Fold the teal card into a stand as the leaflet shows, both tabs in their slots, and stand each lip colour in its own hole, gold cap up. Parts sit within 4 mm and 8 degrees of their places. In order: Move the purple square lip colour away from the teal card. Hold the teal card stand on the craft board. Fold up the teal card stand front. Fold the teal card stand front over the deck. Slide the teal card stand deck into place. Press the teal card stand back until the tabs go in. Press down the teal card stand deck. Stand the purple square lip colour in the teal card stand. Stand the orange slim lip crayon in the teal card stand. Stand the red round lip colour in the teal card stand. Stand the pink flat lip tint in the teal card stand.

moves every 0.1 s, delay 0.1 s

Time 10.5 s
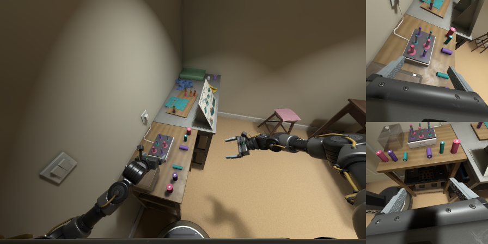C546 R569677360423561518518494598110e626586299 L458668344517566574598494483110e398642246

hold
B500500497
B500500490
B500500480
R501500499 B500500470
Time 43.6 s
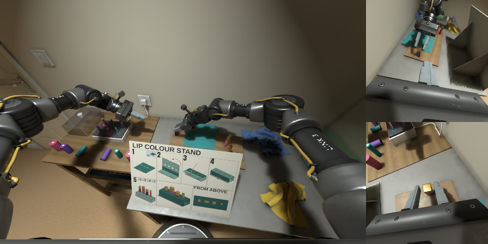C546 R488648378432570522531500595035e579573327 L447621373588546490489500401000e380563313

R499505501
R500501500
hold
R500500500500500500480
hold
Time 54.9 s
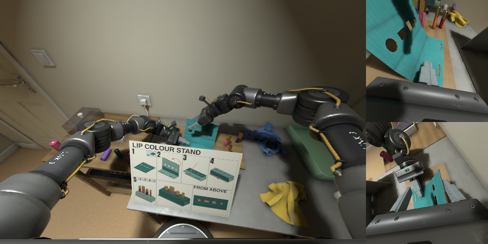C546 R512633373433573510531516594073e599561323 L508660358587545480477501403000e419593322

R501509502499500501460
R502512507499499500473
R502506511499499500476
R502503508
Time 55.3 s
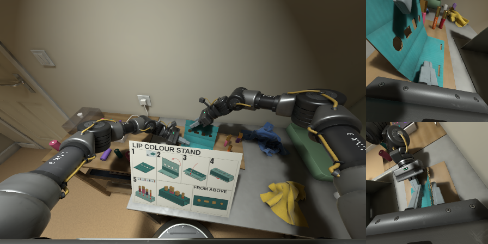C546 R512636374432573509531517594017e599563323 L508660358587545480477501403000e419593321

hold
R500499501
R500499501500500500487
hold
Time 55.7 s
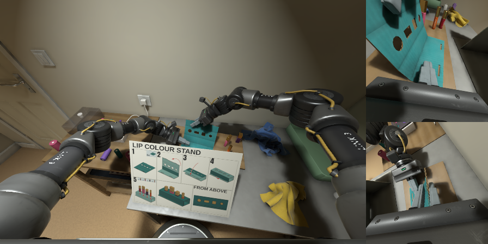C546 R512636375432573508530518594003e598563323 L508660358587545480477501403000e419593321

hold
R500500501
R500500501501500500500
hold
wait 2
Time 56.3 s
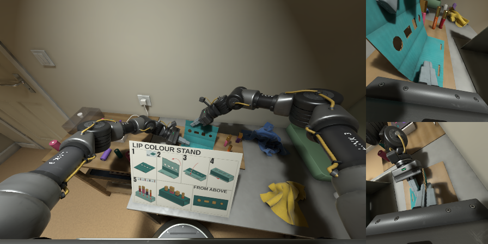C546 R512636375432573509531518593002e598563323 L508660358587545480477501403000e419593321

hold
hold
R500500502
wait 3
R501500502504500499500
R501501503507500498500e503495500
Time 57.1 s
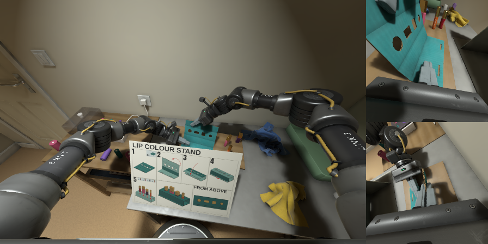C546 R512636376433573509531517594002e598563323 L508660358587545480477501403000e419593322

R501502504512500497500
R502503505515500495500 L499506499
R502504507518500495500
R503506508518500495500
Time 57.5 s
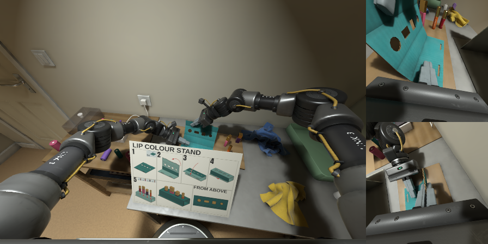C546 R513637377437574522531499595002e600562323 L509660358587545480477501403000e419593322

R503507509518500494500
R503509510519500494500
R504512511518500494500
R504514511517500495500
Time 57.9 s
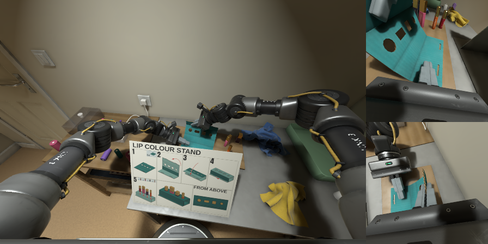C546 R514640380443572541530472591002e602565322 L509660358587545480477501403000e419593322

R503513509513500496500
R502509506508500498511
R501499504502500500500
R501489504496500502523
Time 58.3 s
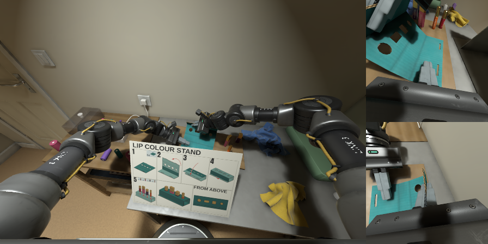C546 R515644383447567551528457586002e601568321 L509660358587545480477501403000e419593322

R503481510491500504500
R505481515487499506513
R507487523486499507500
R509495528487499508500
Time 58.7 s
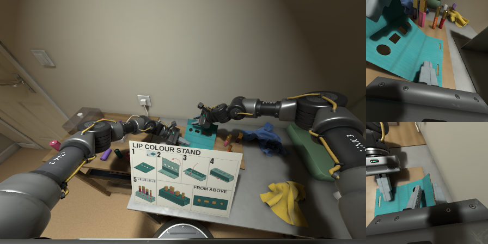C546 R516638387443570543530468590030e601564322 L508660358587545480477501403000e419593322

R509503529489499508500
R509509526493499508500
R505515516497499505500
R502519506499500502503
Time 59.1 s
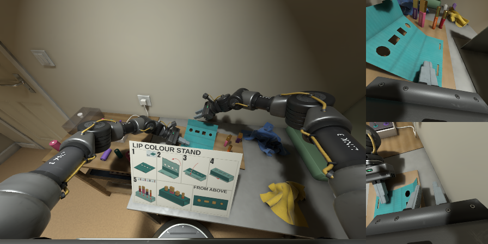C546 R520639399433568531531487594030e594568324 L508660358587545480477501403000e419593321

R500512502
hold
hold
hold
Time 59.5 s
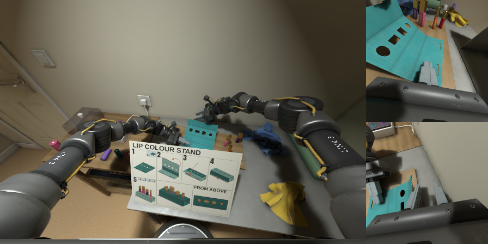C546 R520643399433567531531488594033e593570324 L508660358587545480477501403000e419593322

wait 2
R500497498500500499506
R499492494499500499521
R496485488499500500500
R494482482498500501522
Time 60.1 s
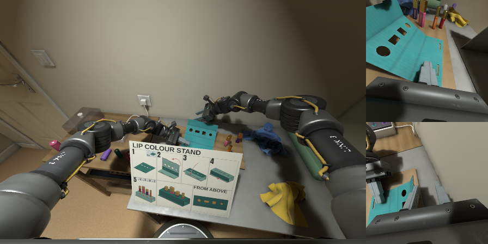C546 R520640398434568531531488594053e595567324 L508660358587545480477501403000e419593321

R492481477497500501500
R491484474495500501521
R490491472494499502500
R490499470493499502513
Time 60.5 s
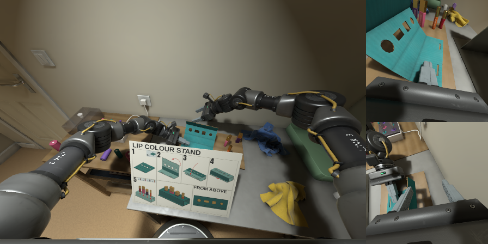C546 R517632388433568528532493595088e602563322 L508660358587545480477501403000e419593322

R489505469494500502500
R489508469496500501500e509501495
R489510470
R490513471
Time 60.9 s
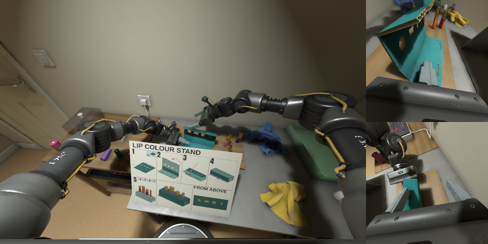C546 R512633375431568523532500595095e605563320 L508660358587545480477501403000e419593322

R490517472
R491519475
R493523478
R494526481
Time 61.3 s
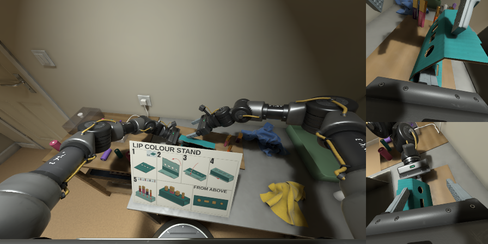C546 R508639364430568523532500595095e607568319 L508660358587545479477501403000e419593322

R496532486
R498534491
R500530497
R501522499
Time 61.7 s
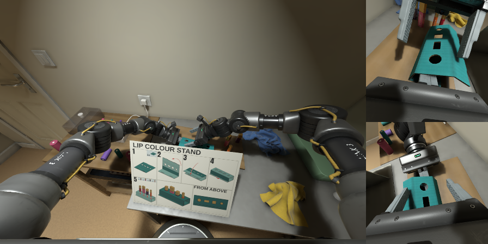C546 R507649358430568522531501595095e606576318 L508660358587544479477500403000e419594321

R501513501
R501508502501500499488
hold
hold
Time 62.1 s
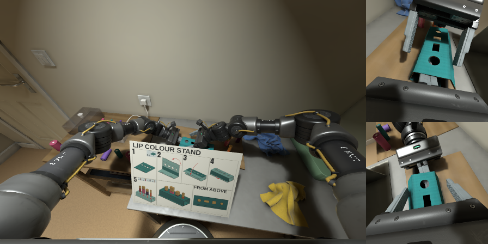C546 R506653357430568522531501595089e606578317 L508660358588543479477500403000e419594321

R502503504
R502504504
R502507504 L500506499500500501500
R502510504
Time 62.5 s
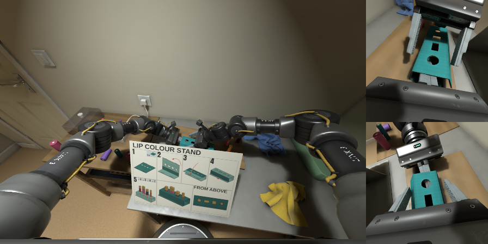C546 R506653357430568522531501595084e606578317 L508660358587544479477500403000e419594321

R502511503
R502510503501501498485 L500506499
hold
hold
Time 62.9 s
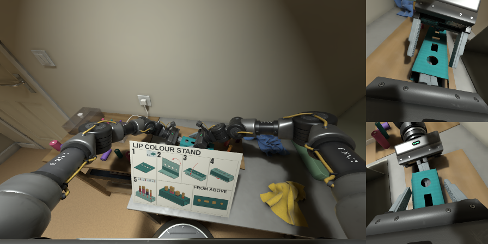C546 R506656357430568522531501595083e605580317 L508660358588542479477500403000e419594321

hold
L500506499500500502500
R502505504503500499500 L500506498499500498500
R502508504504500498495 L499505499498500494500
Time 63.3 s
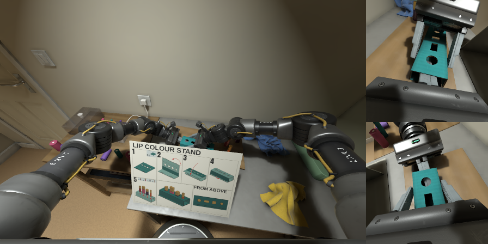C546 R506656357430568522531500595070e605580317 L508660358589542479477500403000e420595321

R502511503 L499506499499500495500
R502514502502501498493
R502514503502501498504
R502515503501501498490
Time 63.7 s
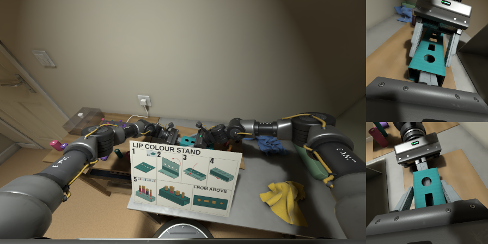C546 R506656358430568524531498595068e605581318 L508660358591535478477501403000e420598320

R502515503501501498490
R502516504501501497490 L499506502
R502517504
R501514501
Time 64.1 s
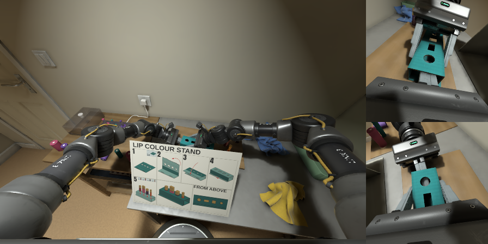C546 R507658359431568526531496595063e605581317 L508660358591535478477501403000e420598320

hold
R501513501499500499513
hold
R498504502
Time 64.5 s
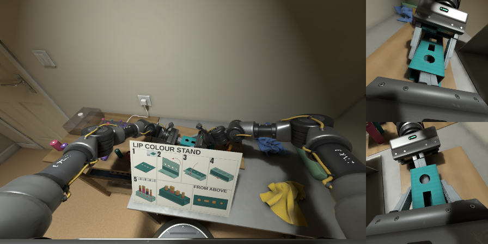C546 R507659358432569525531497595076e605582317 L508660358591535478477501403000e420598320

R498498502499500502500
R498492501497500503500
R499492501
hold
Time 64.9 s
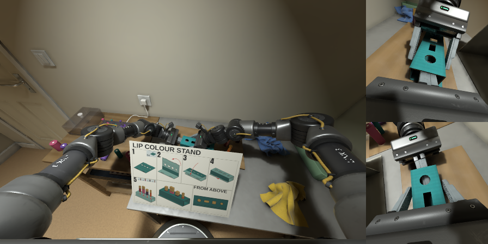C546 R507657358431569523532500595075e605580317 L508660358591535478477501403000e420597319

hold
hold
hold
hold
R501496501 L499502499
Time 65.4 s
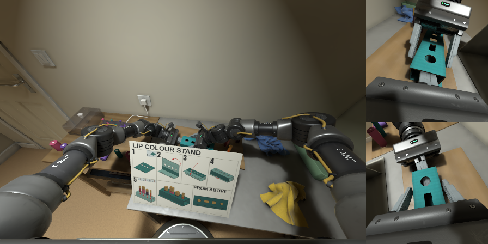C546 R507657358431568523532500595075e605580317 L508660358591535478477501403000e420598320

R503489500 L498499500499500502500
R506477499e509480501 L491497502
R511469498500500500491e514475499 L481494504
R524468499 L471490506
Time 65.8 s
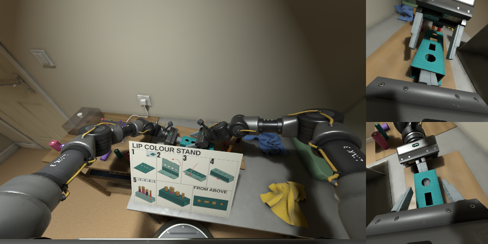C546 R509648357431568523532500595075e609573316 L504659358591536478477500403000e416596319

R537474501500500499479 L466486507500499501520
R548482503 L465482507501495506500
R551489504499499499490 L468477505501491511540
R553492505 L469475504501489514500
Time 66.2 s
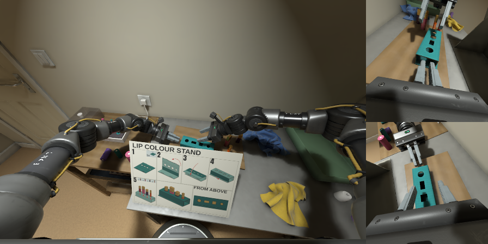C546 R525640358432569523532500595048e619567311 L492653361589541483482499402017e407591319

R551492505499500499493 L471475503501489515530e461474491
R553494505499501498500 L474478503502490514500e469476492
R553495505 L478481502501492512506
R554496506500500499500 L484487502500494508500
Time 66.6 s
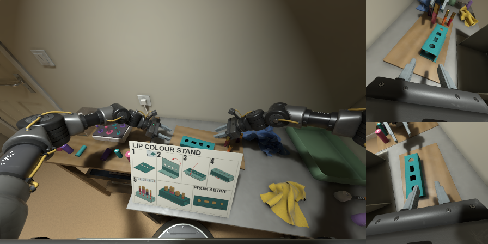C546 R550637360433571523532500595039e633561299 L479642363580561499499500400059e387577315

R554497505499500498500e516488482 L490492501500496505500
R553497505 L496497500
R552497506500500499497
R547500504500500499500 L500501500500500500500
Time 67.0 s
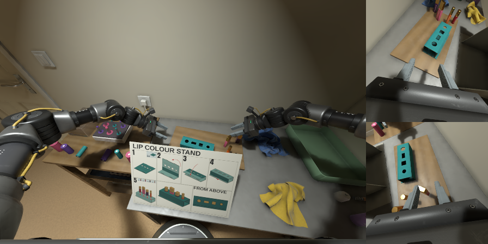C546 R573637362434572522532500595039e640559292 L476641363577564502503500400059e385575315

R540499504
R528499503499500499500
R518499502
R507500500500500499500
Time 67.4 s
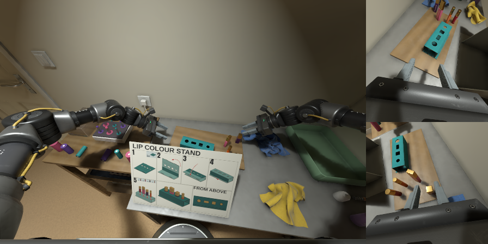C546 R585636363435573522532501595036e641558290 L476641363577564502503500400059e385575314

R502500500
R500500500
hold
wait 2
R499500499
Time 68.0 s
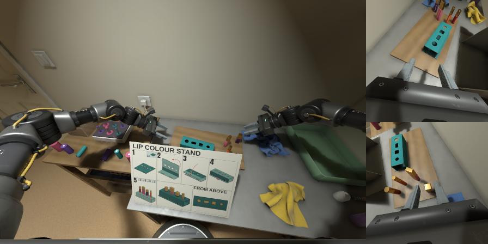C546 R586636363435573522532500595036e642557289 L476641363577564502503500400059e385575314

hold
hold
hold
R499504500
R497508500
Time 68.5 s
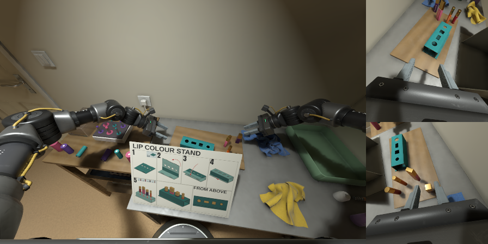C546 R586636363435573522532500595036e642557289 L476641363577564502503500400059e385575314

R495516501
R493522502
R493525502
R493524502
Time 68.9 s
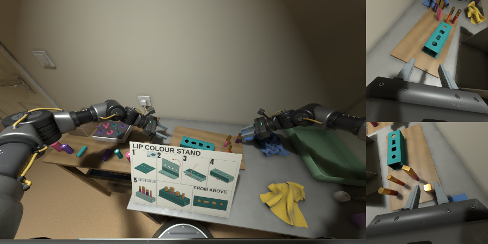C546 R583645364435573522532500595036e639562292 L476641363577564502503500400059e385575314

R495519501
R496512501
R498505501
hold
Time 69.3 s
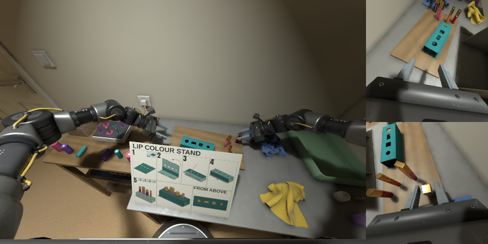C546 R581651364435573522532500595036e637566294 L476641363577564502503500400059e385575314

hold
R500500499500500500479
hold
hold
hold
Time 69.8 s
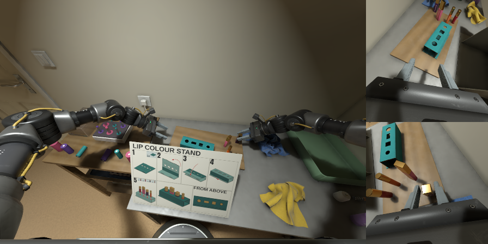C546 R582651364435573522532500595020e637566294 L476641363577564502503500400059e385575314

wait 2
R500499500
R500494500
R500487500
R500475500
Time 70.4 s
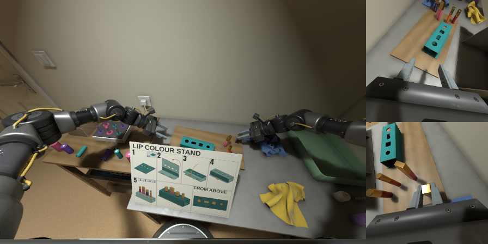C546 R582649364435573522532500595019e638564293 L476641363577564502503500400059e385575314

R498464500
R491455498
R483454496
R469464493
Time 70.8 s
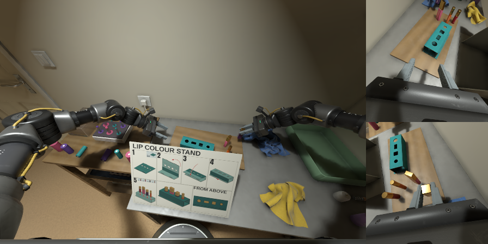C546 R579634364435573522532500595019e641556290 L476641363577564502503500400059e385575314

R456477491
R449490490e490495512
R447496490
R447500489
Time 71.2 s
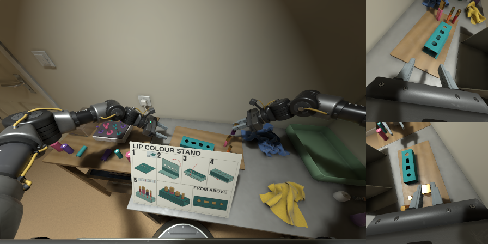C546 R561626360436573522532500595019e637554295 L476641363577564502503500400059e385575314

R446500488
R447500488
R447501488e476501525
R452506490
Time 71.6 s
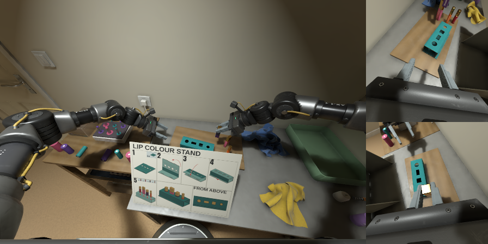C546 R538626355435573522532500595019e629556304 L476641363577564502503500400059e385575314

R458512491
R472521494
R486526496
R496523498
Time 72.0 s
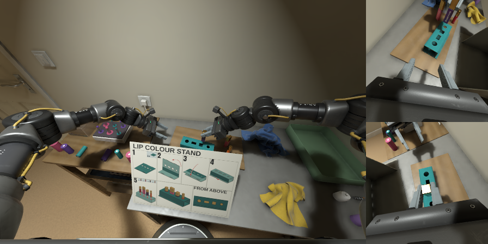C546 R524632352435573522532500595019e621561311 L477641363577564502503500400059e385575314

R499516499
R500508500
hold
hold
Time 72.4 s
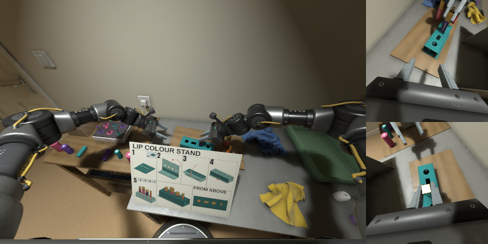C546 R523638352435573522532500595019e620564311 L476641363577564502503500400059e385575314

hold
hold
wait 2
R501499500
hold
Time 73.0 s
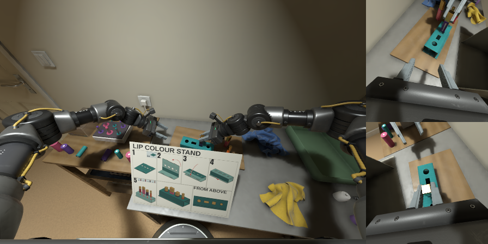C546 R523638352435573522532500595019e620564311 L476641363577564502503500400059e385575314

hold
hold
R499502499500499500500
R498504499
R499506499
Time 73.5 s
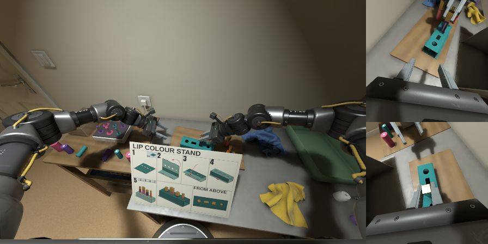C546 R523639352435573521531500595019e620565311 L476641363577564502503500400059e385575314

R500507500
R500511500
R500515500
R500519500
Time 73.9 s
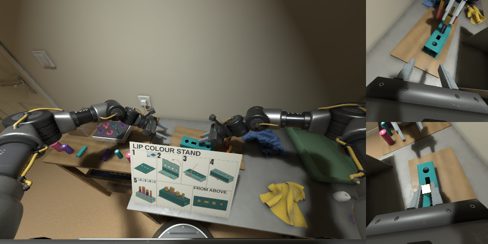C546 R523642352435573521531500595019e619567311 L476641363577564502503500400059e385575314

R500520500
R500516499
R500510500
R500505500
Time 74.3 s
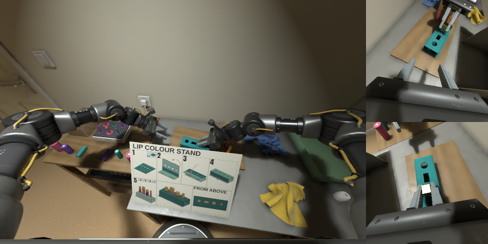C546 R522650352435573521531500595019e618572311 L476641363577564502503500400059e385575314

hold
hold
hold
R500501499500500500510
R500501499500500500508
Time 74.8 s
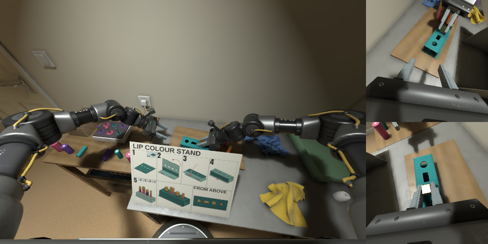C546 R522651352435573521531500595019e618573311 L476641363577564502503500400059e385575315

hold
R500500500
R501497500
R501493500
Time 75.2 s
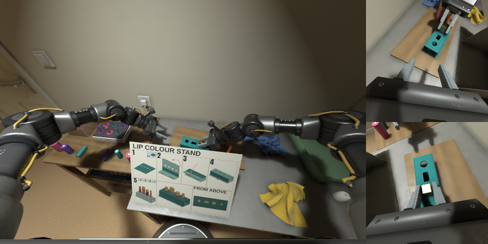C546 R522651352435573521531500595027e618573311 L476641363577564502503500400059e385575314

R503484499
R505475498e507480499
R511469496500502500500
R521469494500505499500
